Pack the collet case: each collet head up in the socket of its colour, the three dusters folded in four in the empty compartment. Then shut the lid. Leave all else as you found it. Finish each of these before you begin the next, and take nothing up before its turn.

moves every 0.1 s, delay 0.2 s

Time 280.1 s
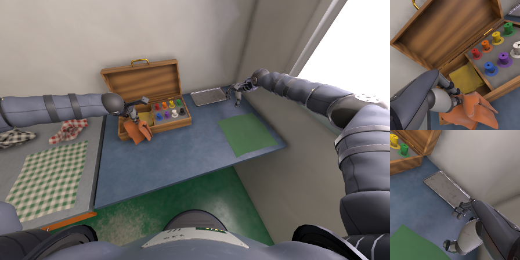C551 R554623401500600500459500591058t515511624i523583626m506583625r490540566l478540559e599557309 L426622363500600500532500405000t514461625i524452625m506450626r490457556l478458551e378544287 E500552

L493507519
L494506519
L494506519
L494508519e509501510
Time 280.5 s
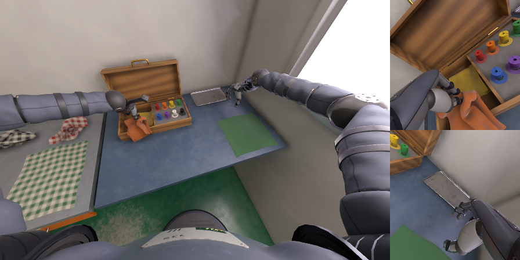C551 R554623401500600500459500591058t515511624i523583626m506583625r490540566l478540559e599557309 L423626372500600500532500405000t514461625i524452625m506450626r490457556l478458551e382547292 E500552

L494509518
L494510517
L494511516
L495511515
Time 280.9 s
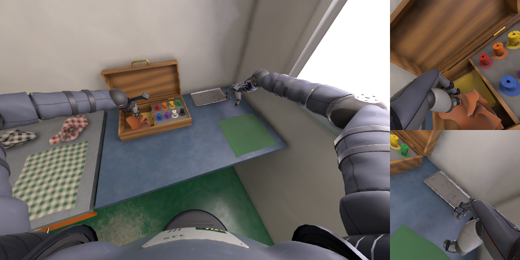C551 R554623401500600500459500591058t515511624i523583626m506583625r490540566l478540559e598557309 L420629379500600500532500405000t514461625i524452625m506450626r490457556l478458551e385548295 E500552

L497510512
L497509509
L498506506
L498505503
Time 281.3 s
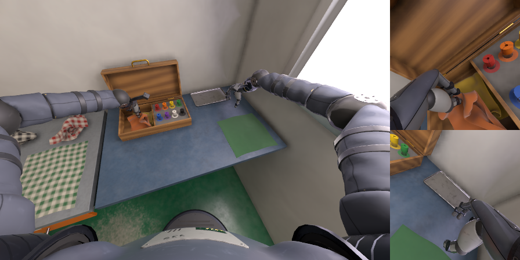C551 R554623401500600500459500591058t515511624i523583626m506583625r490540566l478540559e598557309 L418635386500600500532500405000t514461625i524452625m506450626r490457556l478458551e390552299 E500552

hold
L500500501
hold
hold
